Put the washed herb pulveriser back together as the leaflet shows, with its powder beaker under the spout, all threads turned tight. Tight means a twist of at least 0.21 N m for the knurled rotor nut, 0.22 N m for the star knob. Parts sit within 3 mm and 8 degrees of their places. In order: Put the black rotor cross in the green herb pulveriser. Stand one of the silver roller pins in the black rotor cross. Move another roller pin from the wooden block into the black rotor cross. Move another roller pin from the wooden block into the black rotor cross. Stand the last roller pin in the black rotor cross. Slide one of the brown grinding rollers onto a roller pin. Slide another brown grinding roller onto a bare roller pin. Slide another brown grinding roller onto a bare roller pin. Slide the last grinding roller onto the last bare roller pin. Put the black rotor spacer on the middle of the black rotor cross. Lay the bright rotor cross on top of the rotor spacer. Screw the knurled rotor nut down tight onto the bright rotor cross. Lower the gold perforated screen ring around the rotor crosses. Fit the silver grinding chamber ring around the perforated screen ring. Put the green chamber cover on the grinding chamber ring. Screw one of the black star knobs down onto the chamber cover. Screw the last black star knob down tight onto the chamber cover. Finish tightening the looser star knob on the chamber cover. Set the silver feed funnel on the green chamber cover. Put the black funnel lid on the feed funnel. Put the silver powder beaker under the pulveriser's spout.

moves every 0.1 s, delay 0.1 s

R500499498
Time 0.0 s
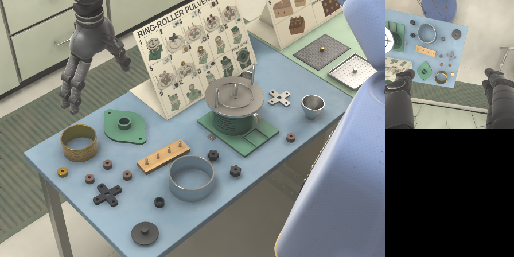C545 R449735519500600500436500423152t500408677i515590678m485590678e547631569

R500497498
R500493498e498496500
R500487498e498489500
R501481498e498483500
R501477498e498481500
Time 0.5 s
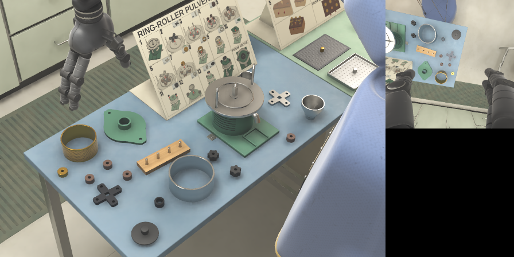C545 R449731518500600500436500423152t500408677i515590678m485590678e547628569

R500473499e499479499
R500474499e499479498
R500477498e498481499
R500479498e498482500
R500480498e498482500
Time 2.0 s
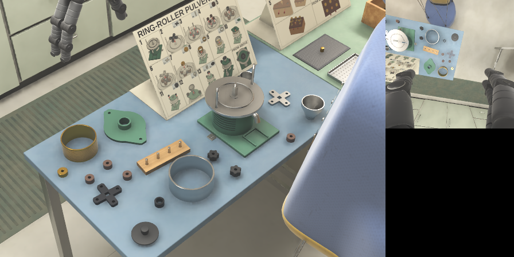C545 R449696519500600500436500423152t500408677i515590678m485590678e547594569

R500483498e496483501
R500488498e496487501
R500494498e497495501
hold
hold
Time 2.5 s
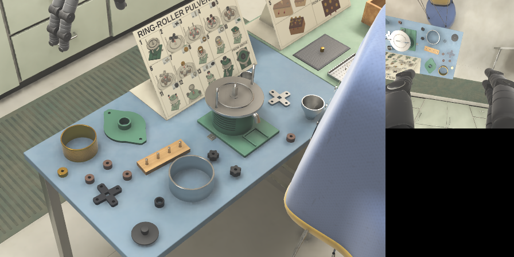C545 R449690519500600500436500423152t500408677i515590678m485590678e547586569

hold
hold
hold
B499505497
B496515491
B493527483
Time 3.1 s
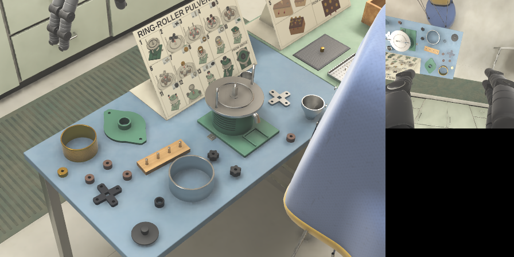C545 R449690519500600499435499424152t500408677i515590678m485590678e547586569

B491538477
B489547471
B487555466
B487560464
B486562463
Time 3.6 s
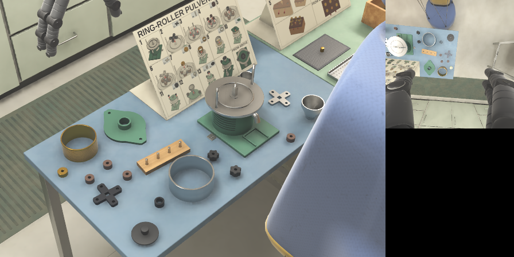C545 R445690512500600500428500431152t500408677i515590678m485590678e547586553

B486561463
B487557465
B488551469
B490543474
B493532481
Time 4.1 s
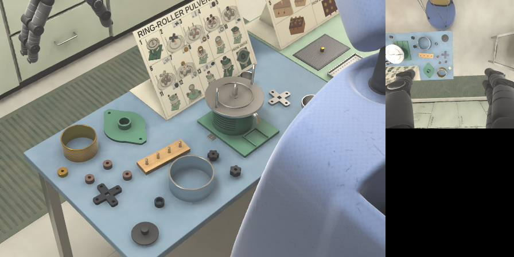C545 R439690506500600500420500440152t500408677i515590678m485590678e547586534

B495520488
hold
hold
hold
hold
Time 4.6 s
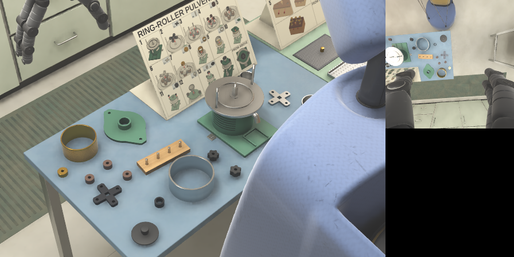C545 R438690505500600500418500443152t500408677i515590678m485590678e546586527

hold
hold
hold
hold
hold
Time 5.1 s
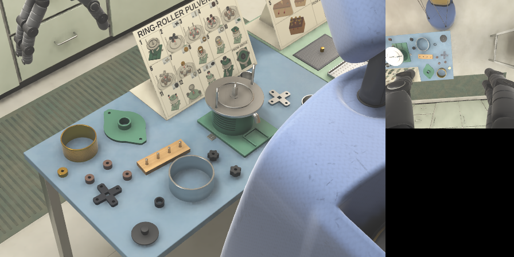C545 R437690504500600500418500443152t500408677i515590678m485590678e545586527

hold
hold
hold
hold
hold
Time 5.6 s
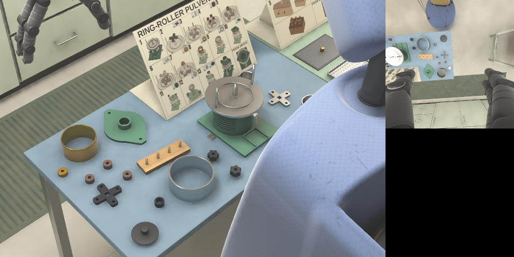C545 R438690504500600500418500443152t500408677i515590678m485590678e546586527

hold
hold
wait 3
R503507501500498500500t500505500i500495500m500495500
R507516504500497500500t500512500i500488500m500488500
R511526509500495500500
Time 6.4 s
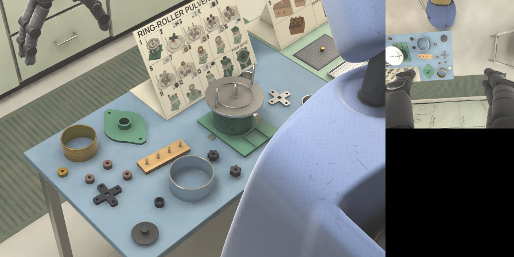C545 R439692505500600500419500442152t500411677i515587679m485587679e546586528

R514534512500493500500t500510499i500490499m500490499
R517543515500491500500t500507499i500489499m500489499e506518522
R520549517500490500500t500506500i500489500m500489500e508520524
R521551518501490500500t500506500i500488500m500488500e508524526
R521552518500489500500t500507500i500487500m500487500e507526526
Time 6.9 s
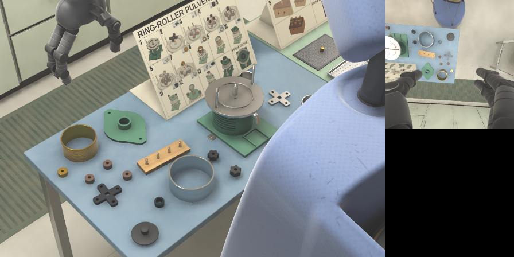C545 R446712513500600499427500431122t500425676i515570678m485570678e549595539

R521552518500489500500t500508500i500488500m500488500e507526524
R521552518500490500500t500508500i500488500m500488500e507526523
R521551518501490501500t500508500i500495500m500495500e506527522
R521551518501489501500t500509500i500495500m500495500e507527522
R521550518500489500500t500509500e505528520
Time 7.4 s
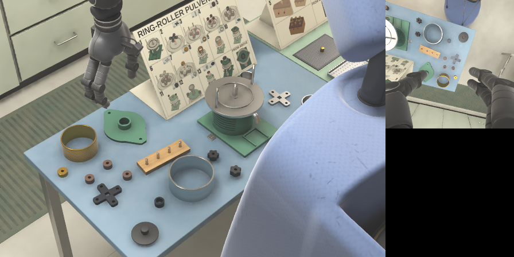C545 R459744525500600500444500417093t500437677i515553678m485553678e553608552

R520548517500490500500t500501500i500499500m500499500e504527518
R517541515501492500500t500504500i500494500m500494500e504524515
R514533511501494500500t500501500i500499500m500499500e503520512
R509523506500495501500t500505500e503515509
R507515504500497501500i500499500m500499500
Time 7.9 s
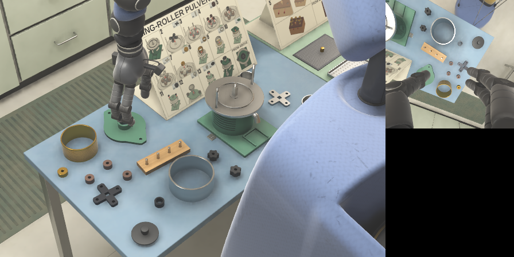C545 R468767534500600500458500409083t500444677i515549678m485549678e556621560

R504507502501498500500t500510499i500493499m500493499
R501503501t500502500i500501500m500501500
hold
hold
hold
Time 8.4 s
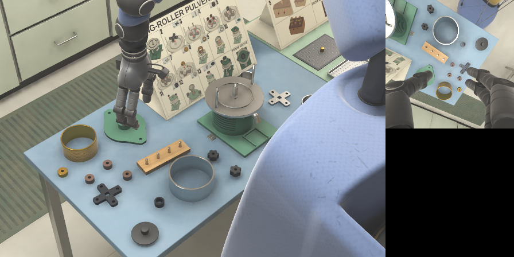C545 R470771535500600500461500408078t500449677i515549678m485549678e556623562

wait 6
R500498497
hold
R500498497
hold
hold
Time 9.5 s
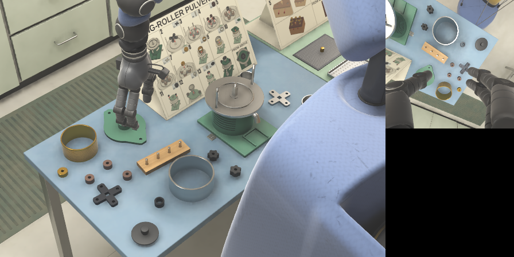C545 R470771535500600500461500408079t500448677i515550678m485550678e556623562

R496507496500499500500t500502500i500497500m500497500
R492516492500498500500t500509492i500489489m500489489
R487526488500497500500t500509493i500495497m500495497
R483533486500495500500t500511499i500492500m500492500e473525496
R480543483500494500500t500503496i500497495m500497495e467532494
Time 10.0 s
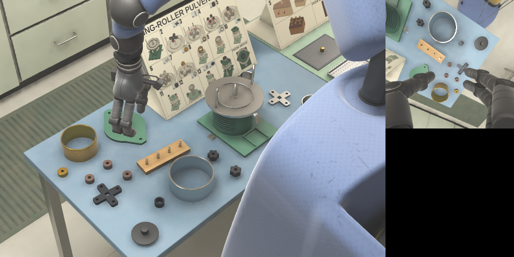C545 R466779531500600500464500407063t500457671i515543673m485543673e551628561

R478549479500493501500t500504497i500496498m500496498e464538492
R476551478500493501500t500509496i500493497m500493497e463542490
R476551479501493501500t500499497i500501497m500501497e464543488
R477551479501494501500t500501500i500498498m500498498e466542486
R478549480500494501500t500493500i500503496m500503496e471543487
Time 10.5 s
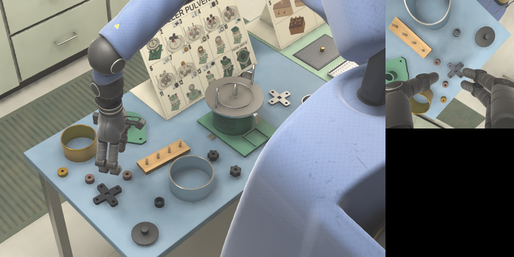C545 R453807521501600500477500403050t500464667i515536669m485536669e531648555

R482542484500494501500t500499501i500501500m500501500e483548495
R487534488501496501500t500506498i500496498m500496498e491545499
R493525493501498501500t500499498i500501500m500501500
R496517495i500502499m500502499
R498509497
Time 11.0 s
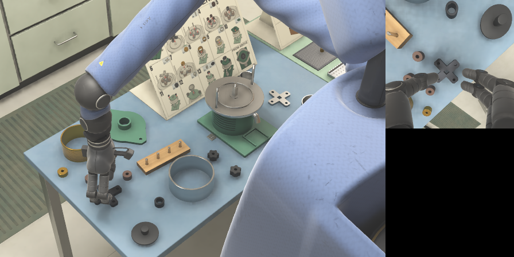C545 R446827515501600500484500401051t500463666i515536667m485536667e520669551

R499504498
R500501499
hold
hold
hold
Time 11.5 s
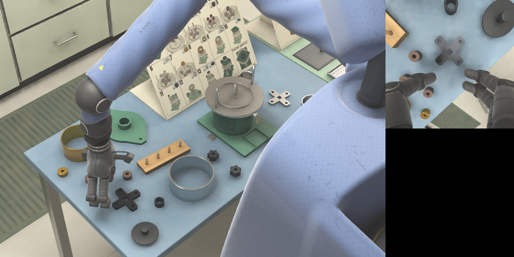C545 R446829515500600500484500401057t500460666i515539667m485539667e520672551

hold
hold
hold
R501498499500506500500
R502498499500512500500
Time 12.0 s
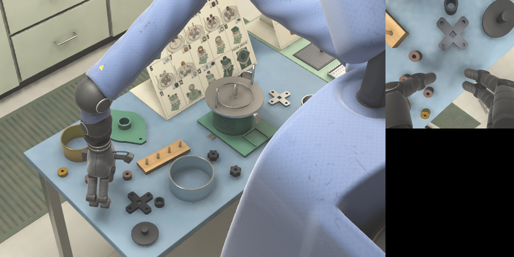C545 R446829515500600500483500401057t500460666i515539667m485539667e520672551

R503498499500518500500
R504497499500523500500e508510507
R506497498500530500500e510512509
R507496497500535500500
R507497498500536500500
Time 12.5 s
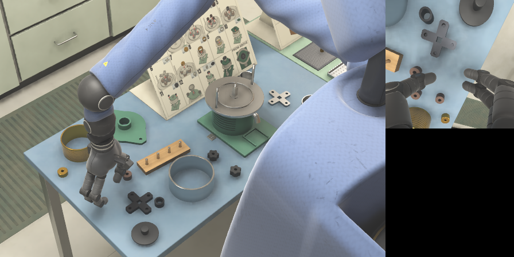C545 R448828515500600500448500415057t500460666i515539667m485539667e524676555

R507497498500536500500e512516509
R507496499500537499500e510514507
R507496498500537499500e511514507
R508498498500536500500
R507498498501533500500
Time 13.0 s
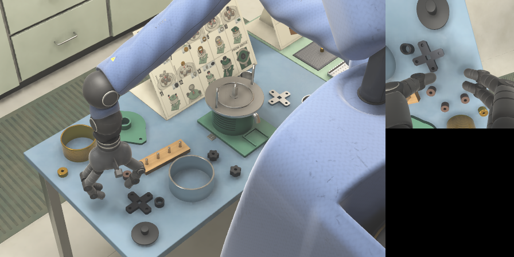C545 R452827514500600499403500475057t500460666i515539667m485539667e532684560

R508498498500527500500
R509499498500520500500
R509503498500511499500e505505503
R509507498
R505506498
